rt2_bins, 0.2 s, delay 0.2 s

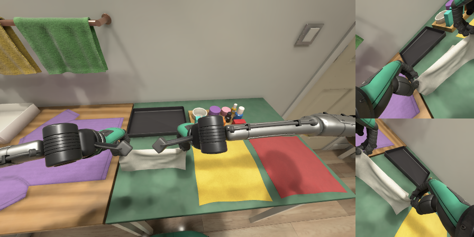R 402 -57 888, -1 0 -100, 98 18 0, 0, tips 15 45 122, 23 56 125, 5 54 123, -11 43 56, -22 42 51. L 401 154 886, -1 0 -100, -99 17 1, 0, tips 17 -46 121, 24 -58 125, 5 -55 124, -10 -43 56, -22 -42 51. Base. Head -5 36. Camera 149 -7 1282, 71 -7 -70, -9 -100 1

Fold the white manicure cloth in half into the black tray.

0 133 128 138 128 128 128 255 128 128 128 128 128 128 128 128 128 128 128 128 128 128 128 134 128 139 128 128 128 255 128 128 128 128 128 128 128 128 128 128 128 128 128 128 128 128 128 128 128 128
